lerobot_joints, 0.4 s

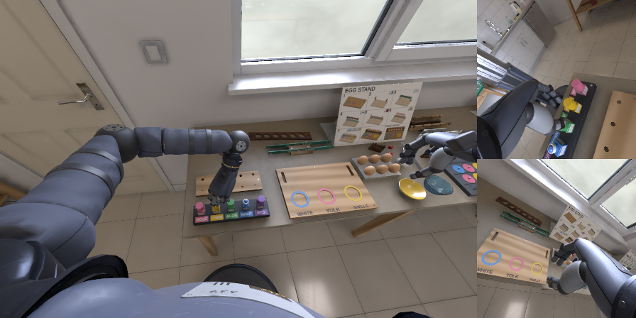R joints 81 93 -74 128 73 -65 39, 439 -380 1142, 0 0 -100, 100 0 0, 29, tips 15 25 124, 23 69 125, 6 69 125, -10 40 66, -22 39 59. L joints 70 24 -96 90 98 -101 -134, 393 121 915, 0 -1 -100, 93 -38 1, 30, tips 15 -24 124, 24 -69 125, 6 -69 125, -10 -41 65, -22 -40 59. Torso joints 800. Base. Head 9 53. Camera 123 12 1504, 60 9 -79, 15 -99 0
{"right_j1.pos": 81.5, "right_j2.pos": 93.4, "right_j3.pos": -74.2, "right_j4.pos": 127.9, "right_j5.pos": 72.9, "right_j6.pos": -65.4, "right_j7.pos": 38.7, "right_grip.pos": 30, "right_thumb_x.pos": 14.8, "right_thumb_y.pos": 24.8, "right_thumb_z.pos": 124.3, "right_index_x.pos": 23.3, "right_index_y.pos": 68.9, "right_index_z.pos": 125.0, "right_middle_x.pos": 6.2, "right_middle_y.pos": 69.0, "right_middle_z.pos": 125.0, "right_ring_x.pos": -9.9, "right_ring_y.pos": 39.9, "right_ring_z.pos": 66.0, "right_little_x.pos": -21.6, "right_little_y.pos": 38.8, "right_little_z.pos": 59.3, "left_j1.pos": 69.6, "left_j2.pos": 24.4, "left_j3.pos": -95.8, "left_j4.pos": 90.3, "left_j5.pos": 97.6, "left_j6.pos": -101.3, "left_j7.pos": -133.8, "left_grip.pos": 31, "left_thumb_x.pos": 15.2, "left_thumb_y.pos": -24.3, "left_thumb_z.pos": 124.4, "left_index_x.pos": 24.1, "left_index_y.pos": -69.3, "left_index_z.pos": 125.4, "left_middle_x.pos": 6.5, "left_middle_y.pos": -69.2, "left_middle_z.pos": 124.9, "left_ring_x.pos": -9.8, "left_ring_y.pos": -40.8, "left_ring_z.pos": 65.4, "left_little_x.pos": -21.8, "left_little_y.pos": -39.7, "left_little_z.pos": 59.0, "t1.pos": 799.9, "forward.pos": 0.0, "left.pos": 0.0, "turn_left.pos": 0.0, "pan.pos": 8.9, "tilt.pos": 52.6}

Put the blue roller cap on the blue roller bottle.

{"right_j1.pos": 81.4, "right_j2.pos": 93.8, "right_j3.pos": -74.2, "right_j4.pos": 127.9, "right_j5.pos": 73.1, "right_j6.pos": -65.2, "right_j7.pos": 38.4, "right_grip.pos": 30, "right_thumb_x.pos": 14.6, "right_thumb_y.pos": 24.8, "right_thumb_z.pos": 124.3, "right_index_x.pos": 23.4, "right_index_y.pos": 68.7, "right_index_z.pos": 124.9, "right_middle_x.pos": 6.2, "right_middle_y.pos": 69.1, "right_middle_z.pos": 124.9, "right_ring_x.pos": -9.9, "right_ring_y.pos": 40.0, "right_ring_z.pos": 65.6, "right_little_x.pos": -21.5, "right_little_y.pos": 38.8, "right_little_z.pos": 59.3, "left_j1.pos": 69.6, "left_j2.pos": 24.3, "left_j3.pos": -95.8, "left_j4.pos": 90.2, "left_j5.pos": 97.6, "left_j6.pos": -101.4, "left_j7.pos": -133.7, "left_grip.pos": 31, "left_thumb_x.pos": 15.0, "left_thumb_y.pos": -24.4, "left_thumb_z.pos": 124.3, "left_index_x.pos": 24.2, "left_index_y.pos": -69.4, "left_index_z.pos": 125.4, "left_middle_x.pos": 6.5, "left_middle_y.pos": -69.3, "left_middle_z.pos": 124.8, "left_ring_x.pos": -9.8, "left_ring_y.pos": -39.8, "left_ring_z.pos": 65.9, "left_little_x.pos": -20.8, "left_little_y.pos": -38.7, "left_little_z.pos": 60.0, "t1.pos": 799.9, "forward.pos": 23.6, "left.pos": -1.4, "turn_left.pos": -7.1, "pan.pos": 8.9, "tilt.pos": 52.6}
